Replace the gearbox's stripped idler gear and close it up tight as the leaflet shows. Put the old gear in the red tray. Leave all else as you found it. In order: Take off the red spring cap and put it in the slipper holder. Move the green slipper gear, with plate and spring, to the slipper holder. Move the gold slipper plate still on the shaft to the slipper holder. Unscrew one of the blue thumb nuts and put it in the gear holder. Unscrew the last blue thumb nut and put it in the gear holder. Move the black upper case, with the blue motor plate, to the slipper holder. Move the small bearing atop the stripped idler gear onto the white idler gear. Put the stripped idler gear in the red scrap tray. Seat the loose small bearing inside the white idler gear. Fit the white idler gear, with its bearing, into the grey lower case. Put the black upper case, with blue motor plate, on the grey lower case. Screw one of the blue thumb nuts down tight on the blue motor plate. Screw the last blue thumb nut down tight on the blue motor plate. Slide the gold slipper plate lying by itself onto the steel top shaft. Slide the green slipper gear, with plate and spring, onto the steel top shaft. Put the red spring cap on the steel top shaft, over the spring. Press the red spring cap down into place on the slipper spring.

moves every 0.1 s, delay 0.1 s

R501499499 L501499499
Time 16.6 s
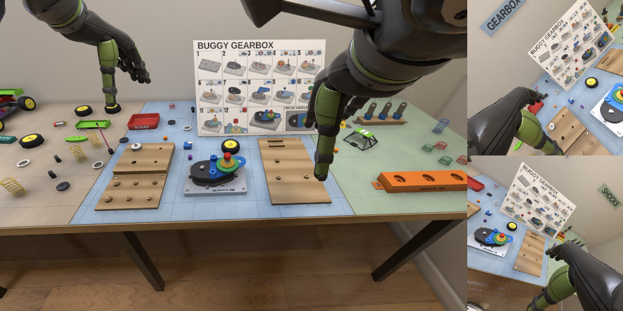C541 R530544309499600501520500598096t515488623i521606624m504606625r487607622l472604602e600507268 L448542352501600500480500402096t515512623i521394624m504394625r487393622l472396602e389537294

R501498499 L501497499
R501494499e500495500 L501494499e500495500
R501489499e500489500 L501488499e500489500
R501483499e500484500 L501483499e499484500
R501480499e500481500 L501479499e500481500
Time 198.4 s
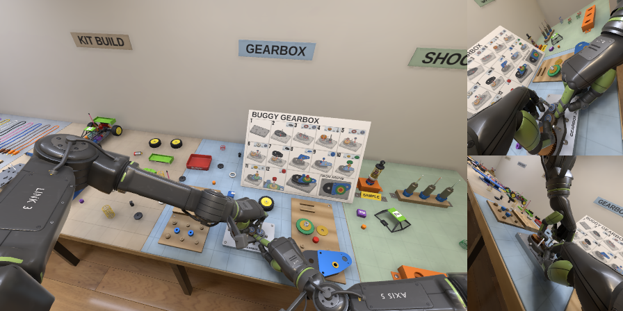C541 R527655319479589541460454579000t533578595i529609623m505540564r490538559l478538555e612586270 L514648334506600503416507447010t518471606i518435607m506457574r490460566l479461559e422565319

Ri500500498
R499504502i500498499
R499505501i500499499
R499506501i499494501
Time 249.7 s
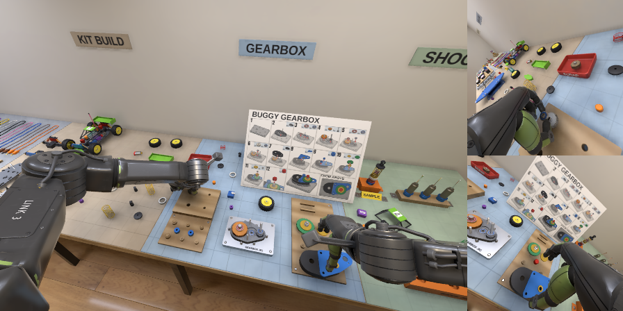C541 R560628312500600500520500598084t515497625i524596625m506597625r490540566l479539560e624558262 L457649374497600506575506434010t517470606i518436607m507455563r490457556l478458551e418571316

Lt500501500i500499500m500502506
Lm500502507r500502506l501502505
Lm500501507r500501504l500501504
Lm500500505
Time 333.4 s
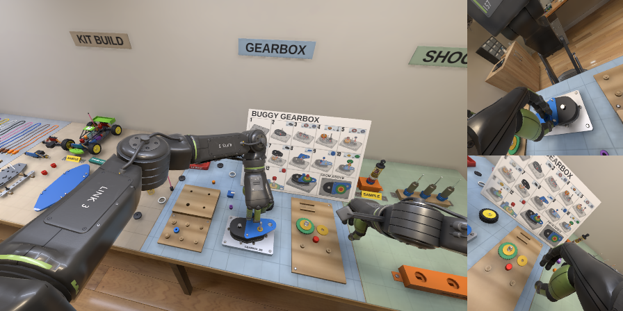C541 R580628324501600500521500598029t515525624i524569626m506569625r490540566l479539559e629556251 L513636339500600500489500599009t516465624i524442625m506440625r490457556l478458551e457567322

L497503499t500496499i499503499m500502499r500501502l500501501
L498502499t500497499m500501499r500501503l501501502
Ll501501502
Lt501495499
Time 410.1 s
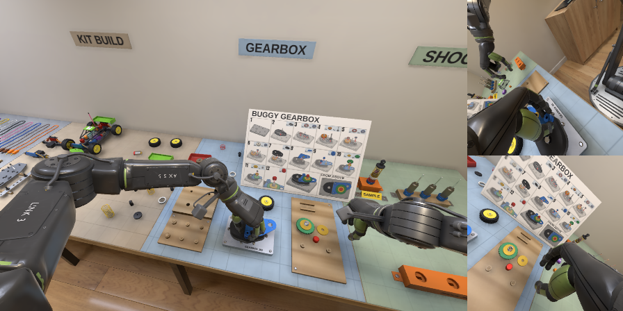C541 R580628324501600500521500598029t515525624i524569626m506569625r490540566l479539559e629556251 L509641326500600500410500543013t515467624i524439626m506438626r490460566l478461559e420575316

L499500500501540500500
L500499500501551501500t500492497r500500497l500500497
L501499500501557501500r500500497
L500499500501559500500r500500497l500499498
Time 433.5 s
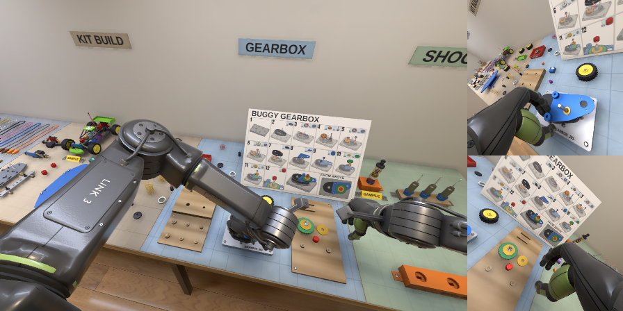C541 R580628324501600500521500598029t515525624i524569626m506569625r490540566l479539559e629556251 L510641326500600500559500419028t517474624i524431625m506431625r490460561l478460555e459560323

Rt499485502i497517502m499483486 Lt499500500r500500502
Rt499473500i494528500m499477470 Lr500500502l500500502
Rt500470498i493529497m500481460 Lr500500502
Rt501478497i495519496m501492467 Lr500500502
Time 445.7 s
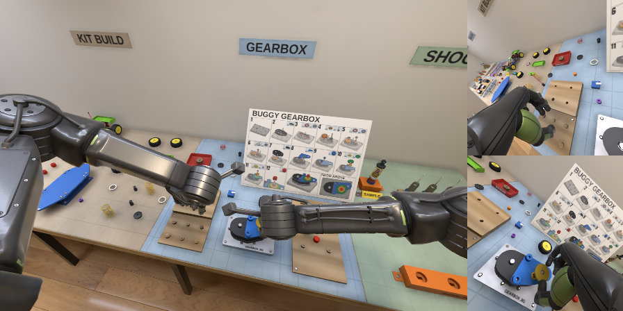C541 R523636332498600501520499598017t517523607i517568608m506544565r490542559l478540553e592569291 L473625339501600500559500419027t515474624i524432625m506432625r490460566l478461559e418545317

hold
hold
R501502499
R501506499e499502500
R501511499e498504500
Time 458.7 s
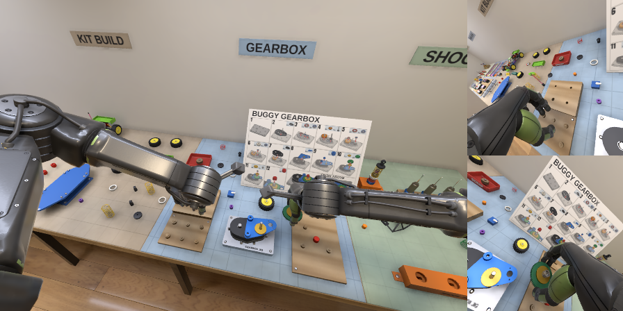C541 R542628337500600500520500598050t515513625i524578625m506578626r490542556l478542551e608562282 L473625339500600500559500419027t515474624i524432625m506432625r490460566l478461559e418545317

R471499496e476501517
R477500497e480502513
R482500497e486502509
R488499497
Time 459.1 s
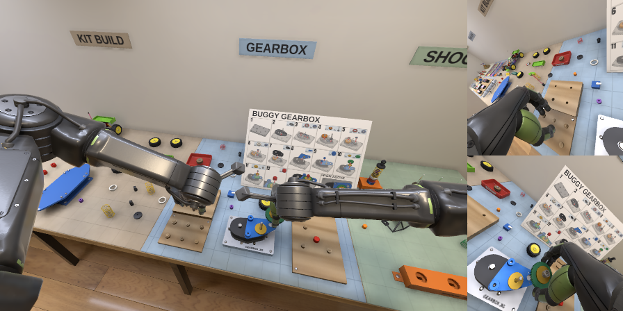C541 R529628336500600500520500598050t515513625i524578625m506578626r490542556l478542551e597563290 L473625339500600500559500419027t515474624i524432625m506432625r490460566l478461559e419545317

R493499497
hold
hold
hold
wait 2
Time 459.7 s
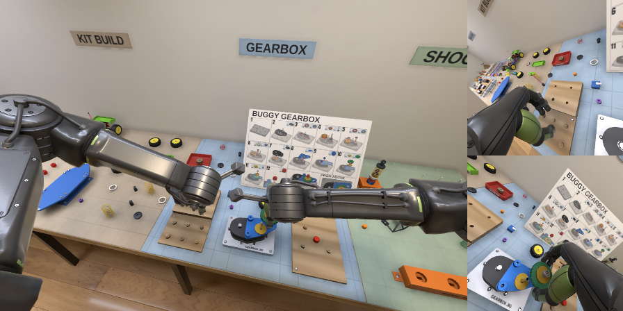C541 R527628335500600500520500598050t515513625i524578625m506578626r490542556l478542551e595563291 L473625339501600500559500419027t515474624i524432625m506432625r490460566l478461559e418545317

R500499499
hold
R498499498
R495500497
R491500494
R488501493
R489502493
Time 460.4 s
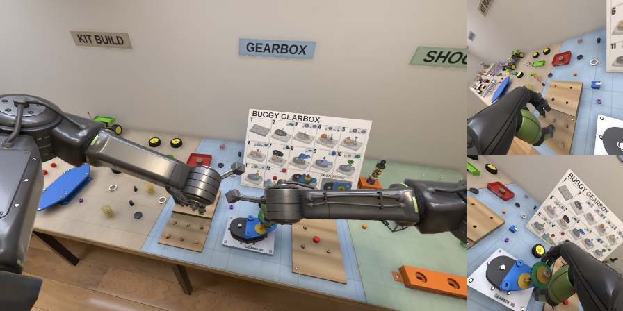C541 R525628334500600500520500598050t515513625i524578625m506578626r490542556l478542551e593564292 L473625339500600500559500419027t515474624i524432625m506432625r490460566l478461559e418545317

R491504495
R496504497
R499504498
hold
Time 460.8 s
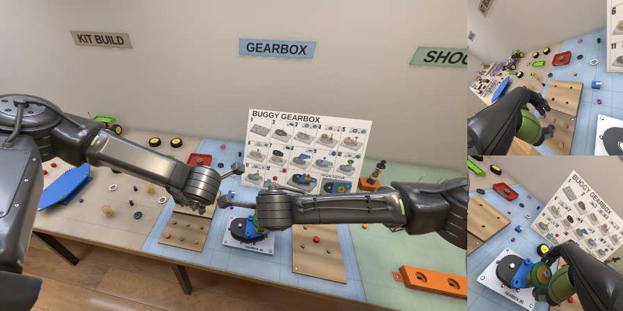C541 R521630333500600500520500598050t515513625i524578625m506578626r490542556l478542551e590566293 L473625339501600500559500419027t515474624i524432625m506432625r490460566l478461559e419545317

hold
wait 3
R502499499
hold
hold
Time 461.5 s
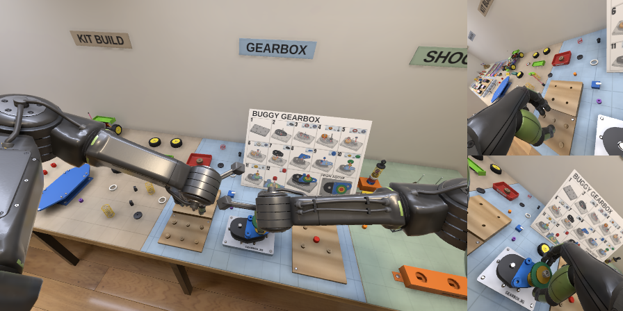C541 R522631333500600500520500598050t515513625i524578625m506578626r490542556l478542551e590566293 L473625339501600500559500419027t515474624i524432625m506432625r490460566l478461559e419545317

hold
R500500498
R500502498
R500503499
R500503500
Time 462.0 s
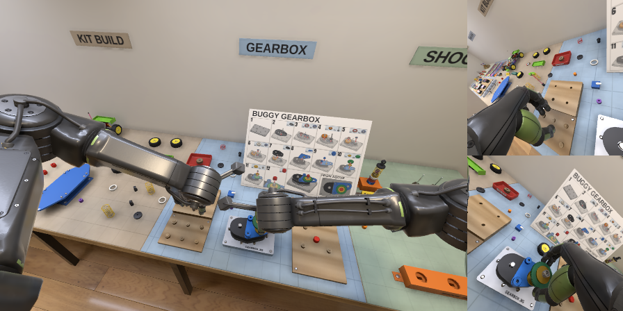C541 R522632332500600500520500598050t515513625i524578625m506578626r490542556l478542551e590567293 L473625339501600500559500419027t515474624i524432625m506432625r490460566l478461559e418545317

R500504499
R501504499
R501504499
R501503499
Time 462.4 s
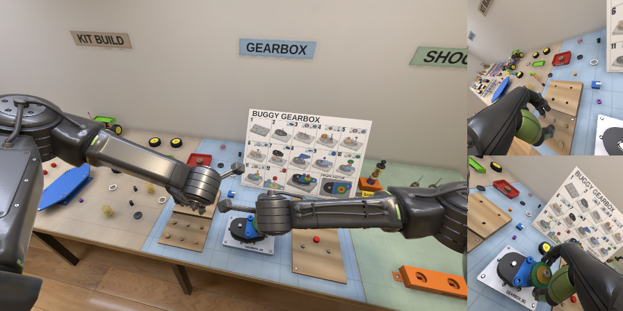C541 R522634332500600500520500598050t515513625i524578625m506578626r490542556l478542551e590568293 L473625339501600500559500419027t515474624i524432625m506432625r490460566l478461559e418545317

R500504499
R500504499
R501504499
R501504499
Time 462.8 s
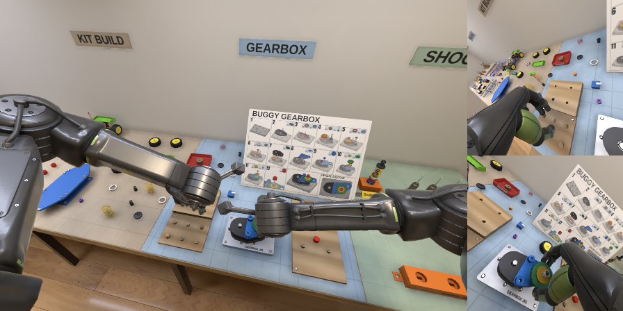C541 R522636332500600500520500598050t515513625i524578625m506578626r490542556l478542551e590570293 L473625339501600500559500419027t515474624i524432625m506432625r490460566l478461559e418545317

R501504499e498499501
R501504499
R501503499
R501504499
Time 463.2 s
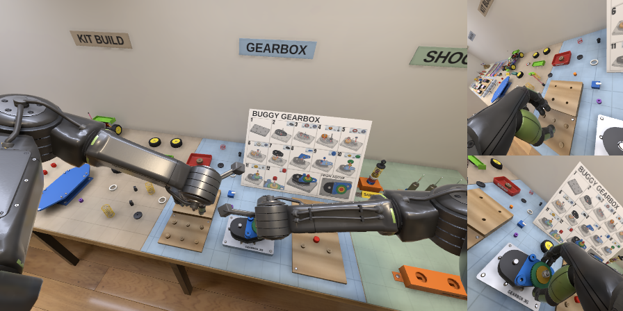C541 R522638333500600500520500598050t515513625i524578625m506578626r490542556l478542551e589570293 L473625339501600500559500419027t515474624i524432625m506432625r490460566l478461559e419545317

R501504499
R500504499
R500503499
hold
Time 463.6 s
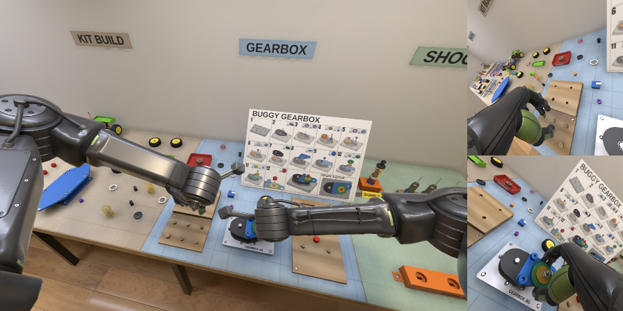C541 R522640333500600500520500598050t515513625i524578625m506578626r490542556l478542551e589571293 L473625339501600500559500419027t515474624i524432625m506432625r490460566l478461559e419545317

R501499499
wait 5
Rt500506500i499497500m500497500
Rt499500500i500499500m500499500
R501499499t500498500i500502500m500502500
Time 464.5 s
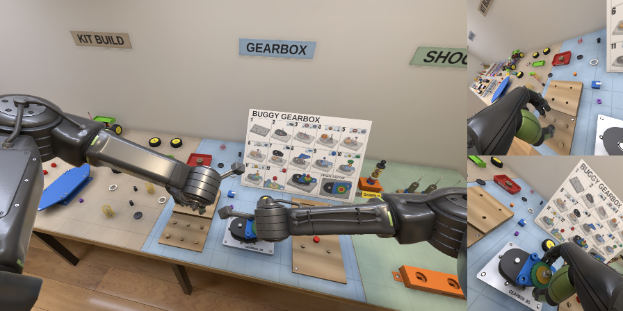C541 R522640333500600500520500598052t515512625i524578626m506579626r490542556l478542551e589571293 L473625339501600500559500419027t515474624i524432625m506432625r490460566l478461559e419545317

Rt500496500i500504500m500504500
Rt500492500i500510500m500511500r500499502l500499501
Rt500494500m500509500r500497503l500500503
Rt500497500m500505500r500499506l500499503
Ri500501500r500499504l501498506
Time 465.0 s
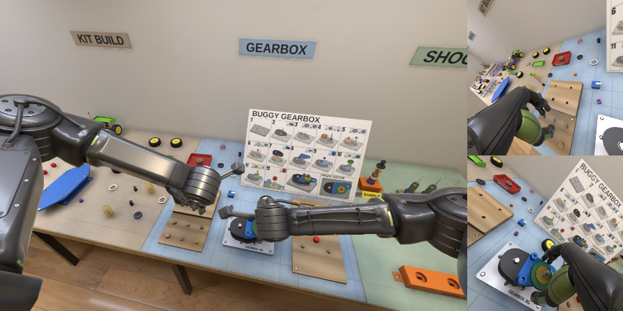C541 R522640333500600500520500598068t515505625i524587626m506588626r490541558l478541552e589571293 L473625339501600500559500419027t515474624i524432625m506432625r490460566l478461559e418545317

Rt500501500r500500503
Rr500500502
Rr500500502l500500502
Rr500500502
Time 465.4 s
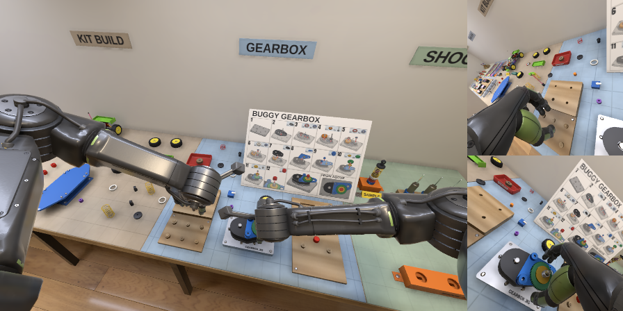C541 R522640333500600500520500598068t515505625i524588626m506589626r490540563l479539558e589571293 L473625339501600500559500419027t515474624i524432625m506432625r490460566l478461559e418545317

Rr500500502
R500495499t500511500i500489500m500488500r500500502
R500489499
R501482499t500510500i500489500m500488500
R503475499t500509500i500488500m500488500
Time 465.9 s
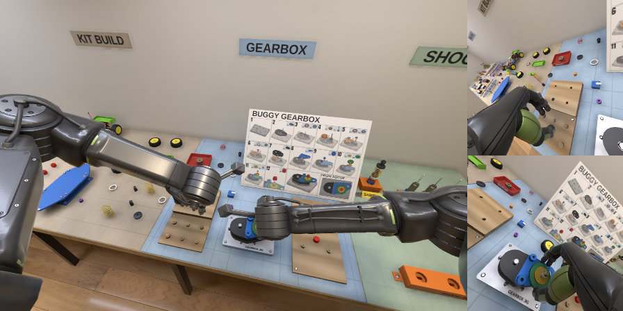C541 R522637332500600500520500598049t515514625i524578626m506578626r490540566l478539559e589570293 L473625339501600500559500419027t515474624i524432625m506432625r490460566l478461559e418545317

R509476498500499500500t500509500i500494500m500494500
R518485497500496500500t500509499i500494499m500494499
R531495496500492500500t500503499i500496499m500496499e530488483
R543502495500490500500t500503500i500498500m500498500
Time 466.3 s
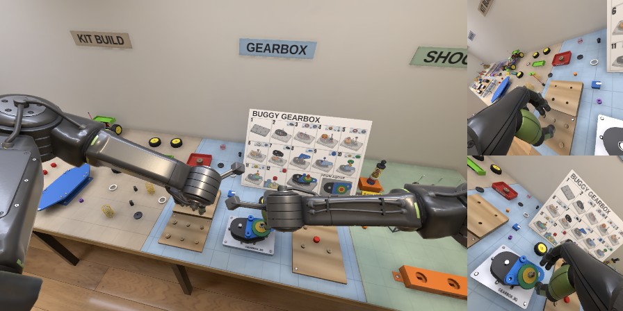C541 R529630332500600500514500599028t515525624i524568625m506568625r490540566l478539559e599564289 L474625339501600500559499419027t515474624i524432625m506432625r490460566l478461559e419545317

R550505495500489500500t500502499m500499499
R551507495500488500500t500501500m500501500
R550512495500490500500
R546518495500493500500t500500501e529499465
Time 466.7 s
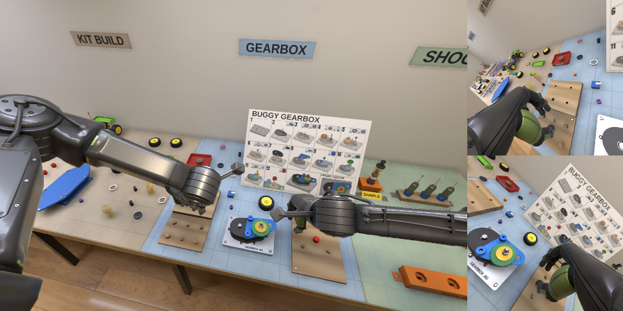C541 R550633330500600500498500600026t515526624i524568625m506568625r490540566l478539559e616563273 L473625339500600500559500419027t515474624i524432625m506432625r490460566l478461559e418545317

R539522495500496500500
R530521497
R521517498
R513511498
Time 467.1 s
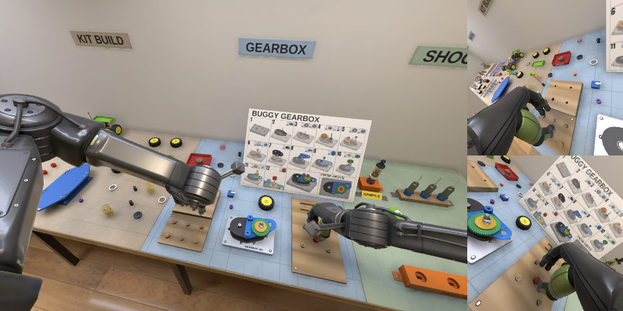C541 R564642329500600500494500600026t515526625i524568625m506568625r490540566l478539559e623564263 L473625339500600500559500419027t515474624i524432625m506432625r490460566l478461559e418545317

R507505499
R502501499
hold
R499499499
hold
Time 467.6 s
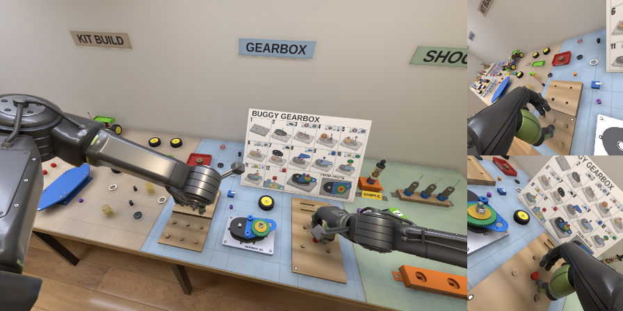C541 R566644329500600500495500600026t515526625i524568625m506568625r490540566l478539559e624565262 L473625339500600500559500419027t515474624i524432625m506432625r490460566l478461559e418545317

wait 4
R499499500
R498499500
hold
hold
hold
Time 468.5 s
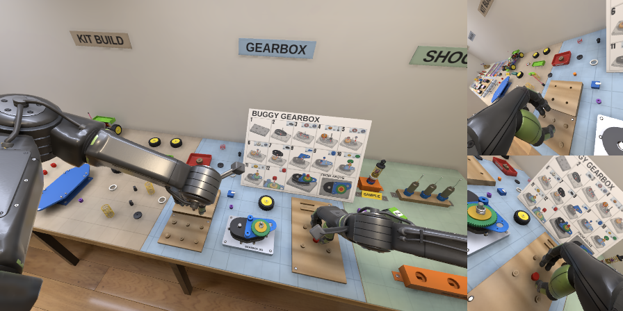C541 R566644329500600500495500600026t515526625i524568625m506568625r490540566l478539559e623565262 L473625339500600500559500419027t515474624i524432625m506432625r490460566l478461559e418545317

R499502498
R498506497
R498510497500500501500
R498512498
R499510499
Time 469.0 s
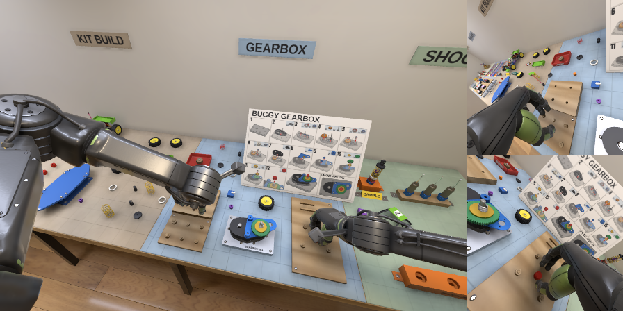C541 R565647329500600500495500600026t515526625i524568625m506568625r490540566l478539559e623568263 L473625339500600500559500419027t515474624i524432625m506432625r490460566l478461559e418545317

R499506499
R500502499
hold
hold
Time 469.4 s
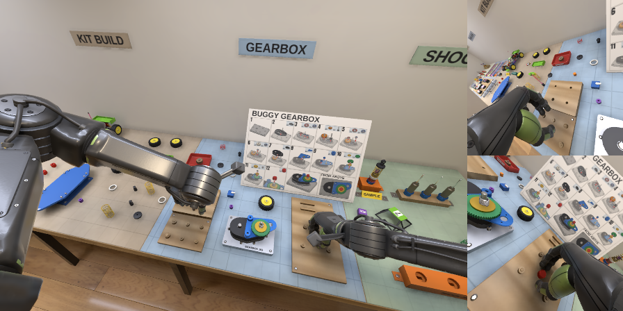C541 R565650329500600500494500600026t515526625i524568625m506568625r490540566l478539559e623569263 L473625339500600500559500419027t515474624i524432625m506432625r490460566l478461559e418545317

hold
Rt500506500i500494500m500494500
Ri500490500m500490500
R499499499t500506500i500494500m500495500
Rt500505500i500495500m500495500
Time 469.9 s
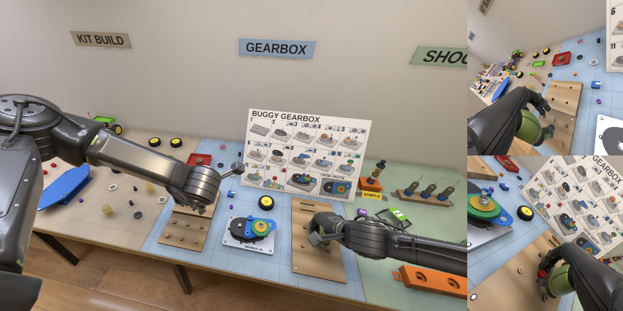C541 R565650329500600500495500600014t515531625i524561626m506561625r490540566l478539559e623569263 L473625339500600500559500419027t515474624i524432625m506432625r490460566l478461559e418545317

Rt500505498i499498499m500498499
Rt501509497i499495498m500496498r500501498l501500498
R500500499t501514495i498493497m500494497r500500497
R500501499r500500497l501500497
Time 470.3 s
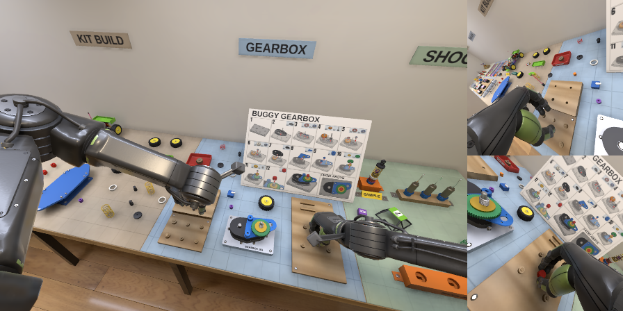C541 R565650329500600500495500600011t515534624i524559625m506559625r490541565l479539558e623569263 L473625339500600500559500419027t515474624i524432625m506432625r490460566l478461559e418545317

Rt501513496i499493498r500500497
R499501499r500500497l500500498
Rr500500497l500500498
R500500499
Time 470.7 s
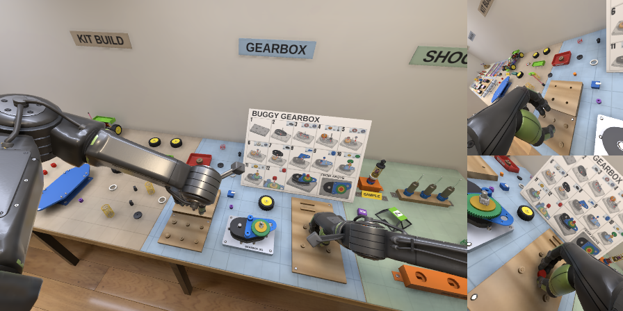C541 R565650329500600500495500600010t515534624i524559625m506559625r490540561l479539555e623569263 L473625339500600500559500419027t515474624i524432625m506432625r490460566l478461559e418545317

Rr500501497l500501498
hold
Rr500501498l500501498
hold
Rr499501498l500501498
hold
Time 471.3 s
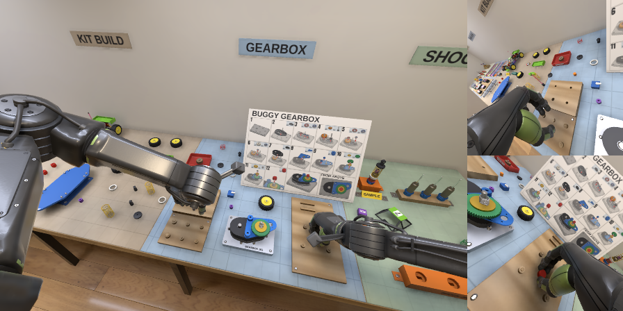C541 R565650329500600500495500600010t515534624i524559625m506559625r490541557l478541552e623569263 L473625339500600500559500419027t515474624i524432625m506432625r490460566l478461559e418545317

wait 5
R500501499
hold
hold
R499496499
R499490499
R496483500
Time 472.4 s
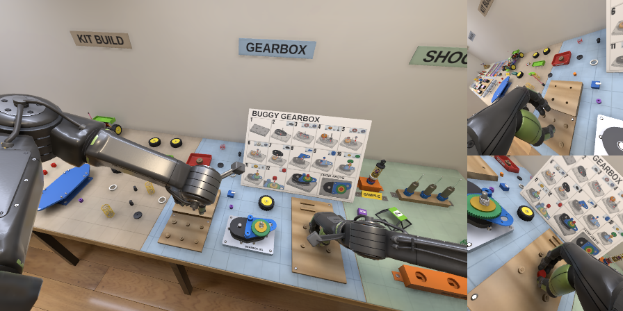C541 R565650328500600500495500600010t515534624i524559625m506559625r490542556l478542551e623569263 L473625339500600500559500419027t515474624i524432625m506432625r490460566l478461559e418545317

R491477500
R484469501
R477463502e493481515
R469463503e487482522
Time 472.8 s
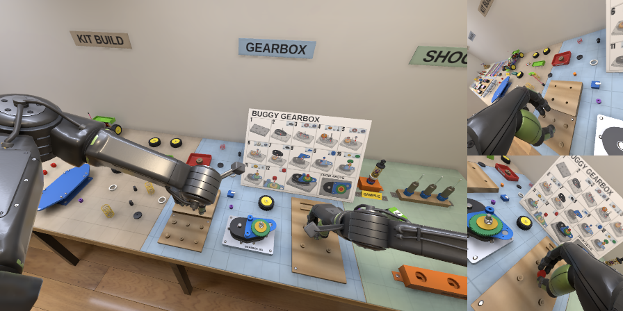C541 R560639329499600500495500600010t515534624i524559625m506559625r490542556l478542551e623565264 L473625339500600500559500419027t515474624i524432625m506432625r490460566l478461559e418545317

R462468504e482487527
R455478505e474495533
R452488505500499499500e468498536
R454495505
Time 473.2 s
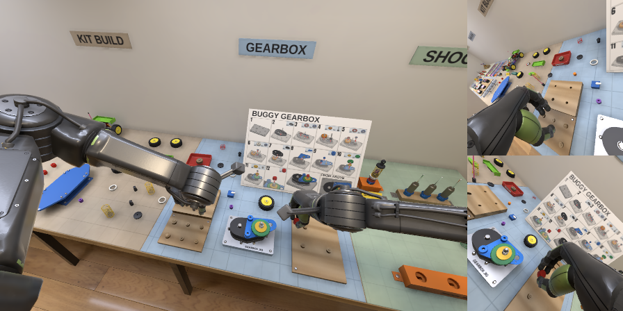C541 R543627331500600500494500600010t515534624i524559625m506559625r490542556l478542551e615560275 L473625339500600500559500419027t515474624i524432625m506432625r490460566l478461559e418545317

R459499504
R467501502
R475500502
R484500501
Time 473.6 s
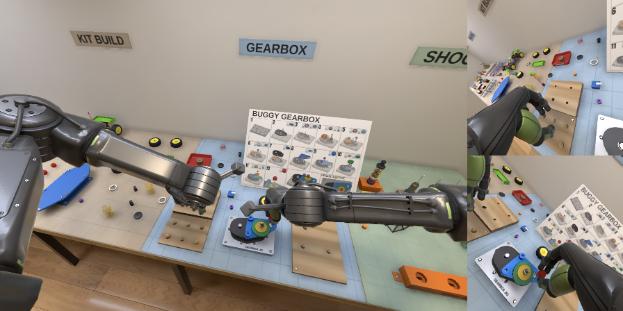C541 R526628333500600500494500600010t515534624i524559625m506559625r490542556l478542551e600562288 L473625339500600500559500419027t515474624i524432625m506432625r490460566l478461559e419545317

R490499500
hold
hold
hold
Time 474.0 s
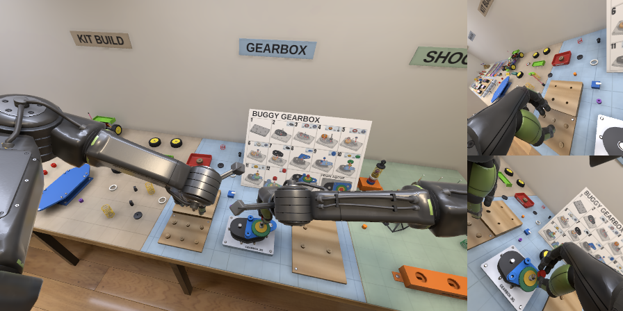C541 R523628333500600500494500600010t515534624i524559625m506559625r490542556l478542551e598563289 L473625339500600500559500419027t515474624i524432625m506432625r490460566l478461559e418545317

hold
R500499499
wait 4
R501499498t503513496r500501500
hold
hold
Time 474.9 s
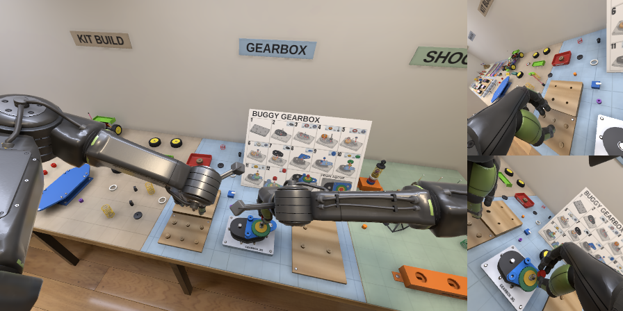C541 R523628333500600500494500600010t516534624i524559625m506559625r490542556l478542551e598563289 L473625339501600500559500419027t515474624i524432625m506432625r490460566l478461559e418545317

hold
R498501497e497498502
R496503496
R496504496t500513496i498492497
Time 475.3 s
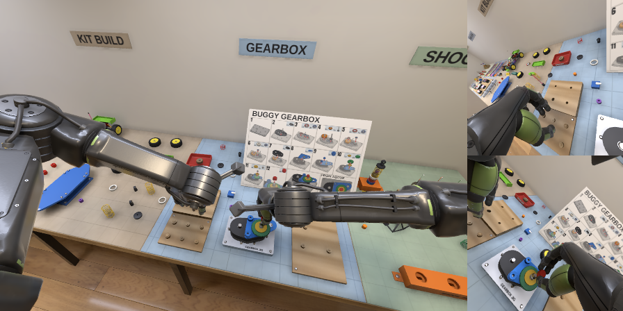C541 R523628333500600500494500600009t517534624i524559625m506559625r490543556l478542551e597562290 L473625339500600500559500419027t515474624i524432625m506432625r490460566l478461559e418545317

R498505497
R499503498
hold
hold
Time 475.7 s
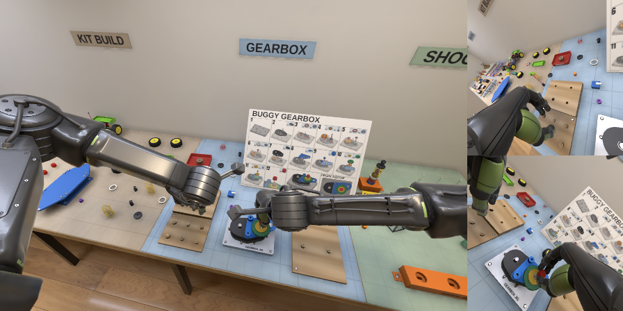C541 R522630332500600500494500600009t516534624i524559625m506559625r490543556l478542551e596563290 L473625339500600500559500419027t515474624i524432625m506432625r490460566l478461559e418545317

hold
R501501499
R501503499
R500504499
R500503499
R500504498
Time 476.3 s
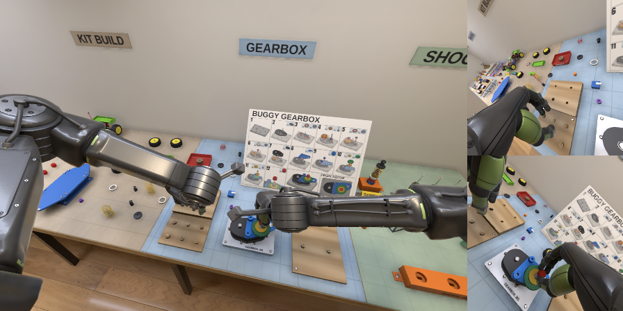C541 R522631332500600500494500600009t516534624i524559625m506559625r490543556l478542551e596564290 L473625339500600500559500419027t515474624i524432625m506432625r490460566l478461559e418545317

R501503499
R501501499
R500499499
hold
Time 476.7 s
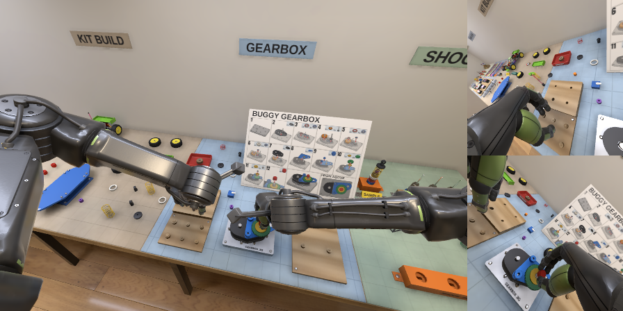C541 R522632332500600500494500600009t516534624i524559625m506559625r490543556l478542551e596565290 L473625339501600500559500419027t515474624i524432625m506432625r490460566l478461559e418545317

R501499499
hold
hold
hold
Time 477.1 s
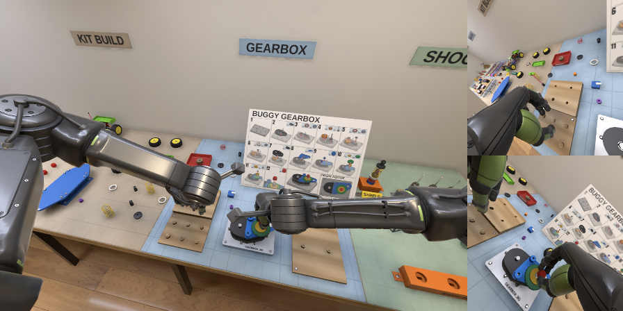C541 R522632332500600500494500600009t516534624i524559625m506559625r490543556l478542551e596565290 L473625339501600500559500419027t515474624i524432625m506432625r490460566l478461559e418545317

Rt500510497i499495498m500496498
Rt500504499i500498499m500498499
Rt500499500i500501500m500501500
Rt500497500i500503500m500503500
Rt500495500i500505500m500505500
